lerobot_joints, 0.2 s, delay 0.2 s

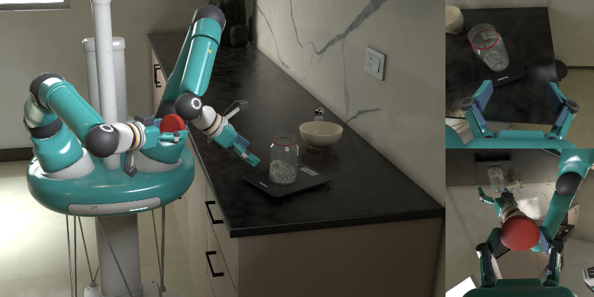R joints -21 59 56 57 101 -100, 443 151 262, -67 72 -17, -74 -65 15, 70. L joints -6 14 127 -69 80 -43, 367 378 146, -7 75 -66, 100 2 -8, 96. Torso joints 509. Camera 1849 2 770, -91 18 -37, 19 98 0
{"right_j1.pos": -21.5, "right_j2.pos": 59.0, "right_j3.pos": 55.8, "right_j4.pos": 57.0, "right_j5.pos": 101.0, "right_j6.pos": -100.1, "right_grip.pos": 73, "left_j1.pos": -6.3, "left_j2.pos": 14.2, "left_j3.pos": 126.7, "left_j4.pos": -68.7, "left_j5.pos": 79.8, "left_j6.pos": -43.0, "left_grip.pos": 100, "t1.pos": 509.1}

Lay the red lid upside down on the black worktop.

{"right_j1.pos": -18.5, "right_j2.pos": 62.3, "right_j3.pos": 60.3, "right_j4.pos": 68.9, "right_j5.pos": 99.2, "right_j6.pos": -95.3, "right_grip.pos": 64, "left_j1.pos": -5.8, "left_j2.pos": 9.9, "left_j3.pos": 120.6, "left_j4.pos": -60.5, "left_j5.pos": 73.7, "left_j6.pos": -57.4, "left_grip.pos": 100, "t1.pos": 509.1}
